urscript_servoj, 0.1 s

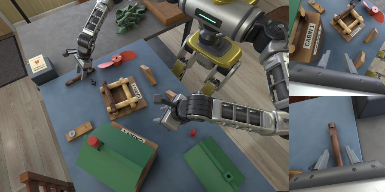R joints 72 62 -88 83 -115 51 39, 564 -400 23, 48 -6 -88, -13 -99 0, 52. L joints 79 46 -69 100 -84 77 -23, 482 112 185, 13 -48 -87, -97 -26 0, 42. Torso joints 358. Base. Camera 673 261 771, -31 -37 -88, -72 69 -4
servoj([1.2594, 1.0756, -1.5441, 1.4555, -2.0074, 0.8923, 0.6728]) # right
rq_move(134) # right
servoj([1.3830, 0.7951, -1.2057, 1.7427, -1.4607, 1.3357, -0.3953]) # left
rq_move(158) # left
set_torso([0.358])
set_base([0.000, 0.000, 0.0000])

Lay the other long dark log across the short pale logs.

servoj([1.2502, 1.0652, -1.5451, 1.4370, -2.0099, 0.8794, 0.6695]) # right
set_base([0.000, 0.000, 0.0001])
